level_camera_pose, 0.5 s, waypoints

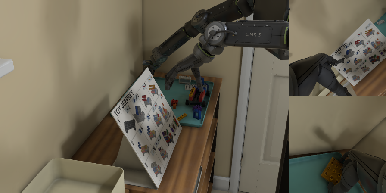R 3 780 1939, -12 99 -4, -34 0 94, 41, tips 13 3 97, 12 77 99, 6 36 63, -8 34 55, -18 33 50. L 118 451 1064, 0 100 0, 95 0 -32, 81, tips 13 10 103, 18 -89 104, 3 -90 105, -11 -90 102, -24 -88 86. Base. Camera 1570, 0 41 91, 100 1 0
R501695735488599496466500594041t500500500i500500500m500500500r500500500l500500500 L529613516500600500595500468081t500500500i500500500m500500500r500500500l500500500 B500500500

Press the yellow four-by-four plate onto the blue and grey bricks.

R501695735488599496466500594020t500511499i501487499m500500495r500500497l501500498
